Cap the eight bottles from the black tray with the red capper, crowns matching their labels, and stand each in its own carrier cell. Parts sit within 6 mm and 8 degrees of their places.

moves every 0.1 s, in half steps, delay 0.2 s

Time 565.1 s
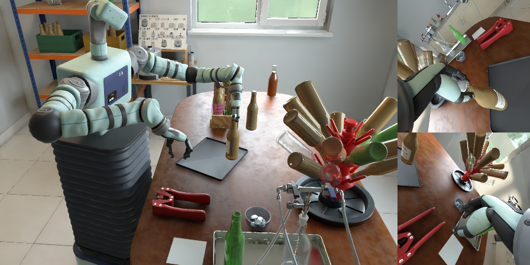C529 R484654490500600500600500502030t512518604i520561605m505561606e398603450 L541666585500600500489500599021t513478604i520445606m504444605e492641659

L493492535500494500500
L493494545500492500500
L489494555500490500500e478508541
L486494566500488500500e470506551
L483492576500486500500
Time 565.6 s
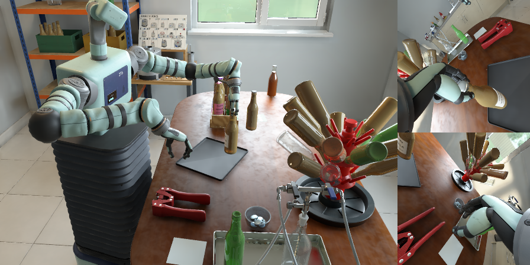C529 R484654490500600500600500502030t512518604i520561605m505561606e398603450 L540662593500600500485500599021t513478604i520445606m504444605e491638666

L483488583500486500500
L482484588500484500500
L482476590500484500500
L482468590502484501500
L482462590502484501500
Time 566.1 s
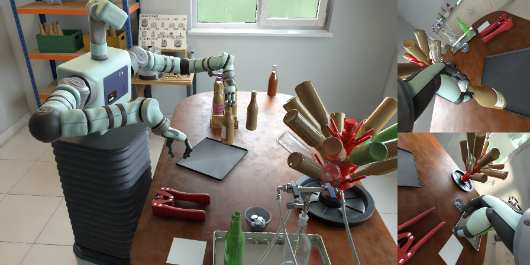C529 R484654490500600500600500502030t512518604i520561605m505561606e398603450 L537661614500600500471500596021t513478604i520445606m504444605e480637683

L479454591500484500500
L475450590500484500500e447458548
L472450590502484501500t501479493e443458544
L473456589502482501500e442464538
L476472585500484500500
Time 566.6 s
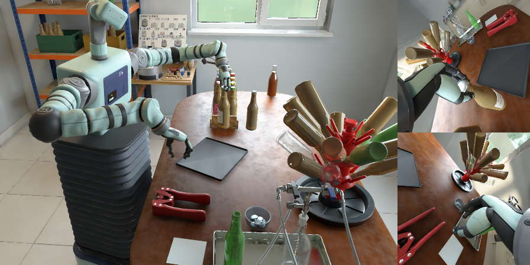C529 R484654490500600500600500502030t512518604i520561605m505561606e398603450 L532651639501600500457501590021t513478604i520445606m504444605e465626700

L477486584500486500500
L484492579502486501500
L488494570502486501500
L497496559502488501500
L505496545502490501500
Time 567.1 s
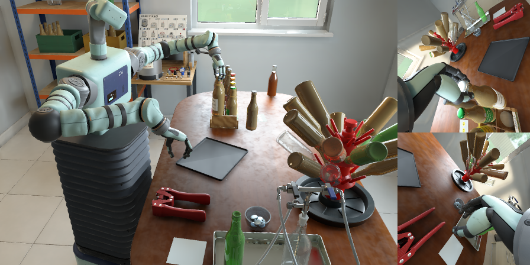C529 R484654490500600499600500502030t512518604i520561605m505561606e398603450 L527646662501600500444501583021t512478604i520445606m504444605e450622708

L508494532500494500500
L507494521500496500500
L504494514500496500500
L503492510
hold
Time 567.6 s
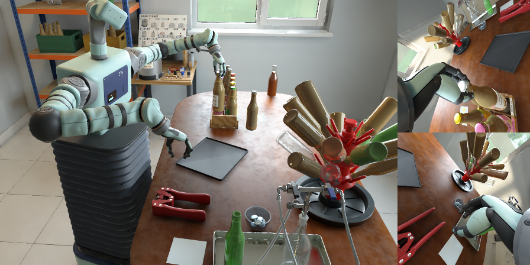C529 R484654490500600499600500502030t512518604i520561605m505561606e398603450 L528647674500600499438500579021t512478604i520445606m504444605e448623709

hold
hold
hold
hold
L497492495
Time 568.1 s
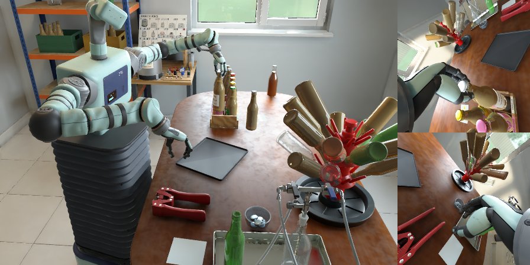C529 R484654490500600499600500502030t512518604i520561605m505561606e398603450 L529646676500600499437500578021t512478604i520445606m504444605e448623709

hold
hold
hold
hold
hold
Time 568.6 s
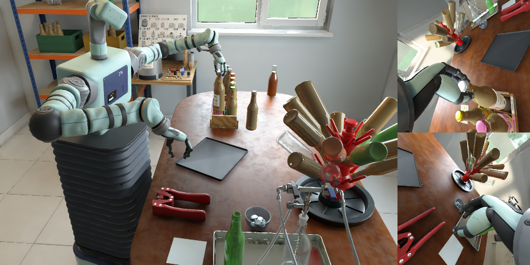C529 R484654490500600499600500502030t512518604i520561605m505561606e398603450 L529646675500600500437500578021t512478604i520445606m504444605e448623709

hold
L496506499501498498500
L496524499
L497542498
L497552498
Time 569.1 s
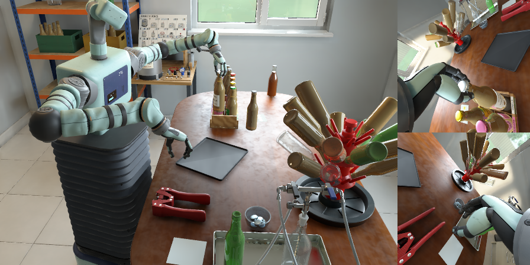C529 R484654490500600499600500502030t512518604i520561605m505561606e398603450 L529648675500600500437500578021t512478604i520445606m504444605e448624709

L497546498
L497532498
L494512498
L494498498
hold
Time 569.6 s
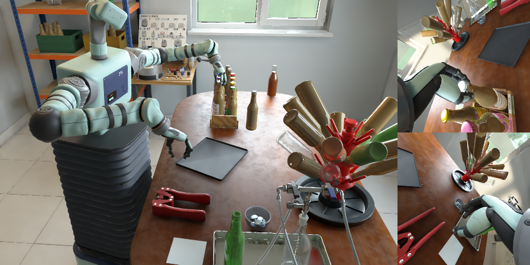C529 R485654490500600499600500502030t512518604i520561605m505561606e398603450 L529661675500600500437500577021t512478604i520445606m504444605e446632708

hold
hold
hold
L498500499
L497508498
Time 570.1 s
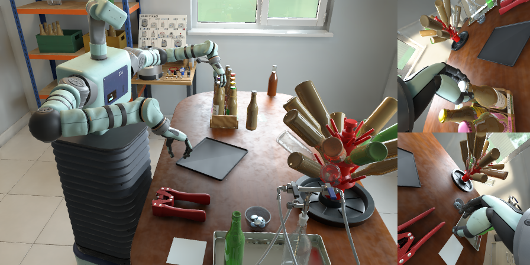C529 R484654490500600499600500502030t512518604i520561605m505561606e398603450 L529662675500600500437500577021t512478604i520445606m504444605e446632708

L496512499
L496512499
L497510498m501509497
L497510498t501484496i498510497m500507498
Lt500495499i499503499m500503499
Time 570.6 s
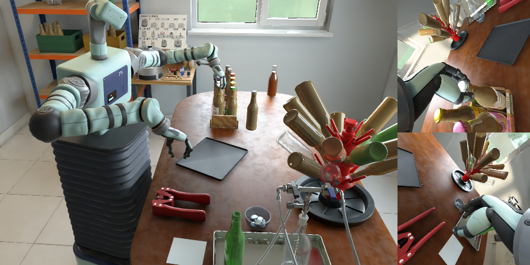C529 R484654490500600499600500502030t512518604i520561605m505561606e398603450 L529666675500600500437500577021t512478604i520445606m504444605e446635707

Lt500501500i500499500m499500500
L496490499m500499500
Lt500501500i500498500m500498500
L497494500t500501500i500497500m500497500
Lt501505500i500493500m500494500
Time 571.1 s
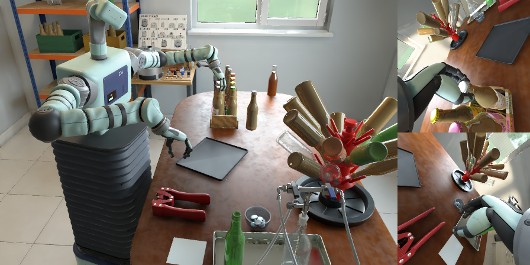C529 R484654490500600499600500502030t512518604i520561605m505561606e398603450 L529667675500600500437500577024t512480605i520444606m504443606e445636707

Lt501511499i500489499m500489499
Li500490499m501491499
Lt500505500i500494500m501495500
Lt500501500i500498500
hold
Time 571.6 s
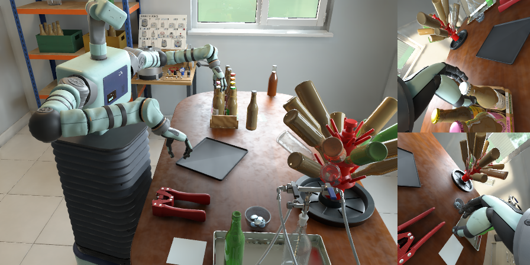C529 R484654490500600499600500502030t512518604i520561605m505561606e398603450 L529667675500600500437500577044t512489604i520433605m505433605e446636707

L497496500
hold
hold
L497482500
L497468498
L494456485
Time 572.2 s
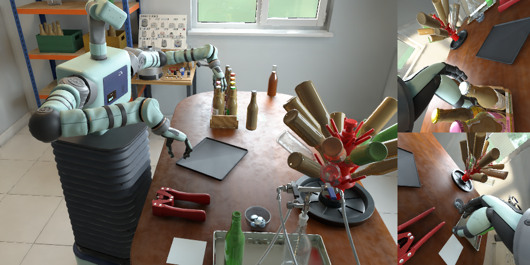C529 R484654490500600499600500502030t512518604i520561605m505561606e398603450 L529667675500600500437500577046t512490604i520431605m505431605e446636707

L486452469
L477462441e503484502
L469476420e502492501
L469482417e504488501
L471486424e511484499
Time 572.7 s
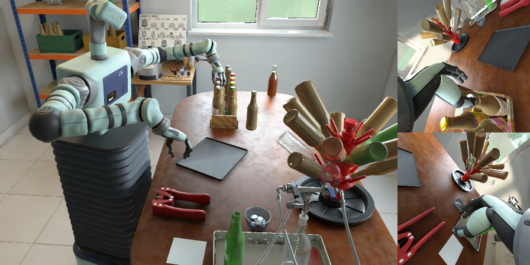C529 R484654490500600499600500502030t512518604i520561605m505561606e398603450 L526657668500600500437500577046t512490604i520431605m505431605e446630709

L477488441e512488497
L484490462
L492494481
hold
hold
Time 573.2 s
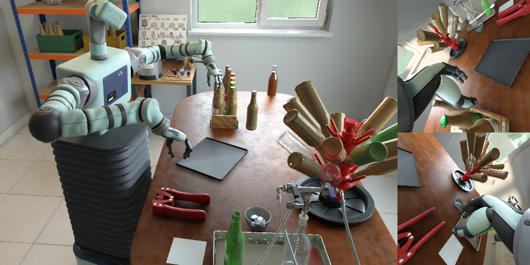C529 R484654490500600499600500502030t512518604i520561605m505561606e398603450 L520654650500600501437500577046t512490604i520431605m505431605e447626709

hold
hold
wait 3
B499501498
B495503491
B490506481
